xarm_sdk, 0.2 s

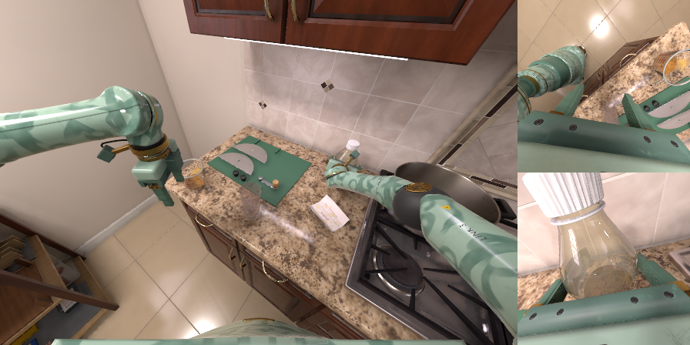R 704 -394 66, 78 -53 -34, -57 -82 -1, 110. L 399 221 245, 0 0 -100, 100 -1 0, 70. Base. Head 0 45. Camera 112 0 594, 71 0 -71, 0 -100 0
right.set_servo_cartesian([703.9, -393.7, 66.2, -177.9, -70.0, -36.6])
right.set_gripper_position(850)
left.set_servo_cartesian([399.3, 221.0, 244.6, -179.8, -0.1, 89.5])
left.set_gripper_position(541)
base.move(0.0, 0.0, 0.0)
head.move(0.1, 44.9)

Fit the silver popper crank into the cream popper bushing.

right.set_servo_cartesian([691.4, -384.7, 67.6, -177.9, -70.0, -36.6])
left.set_servo_cartesian([399.4, 221.2, 244.6, -179.8, -0.1, 89.5])
base.move(0.0, 0.1, 0.0)
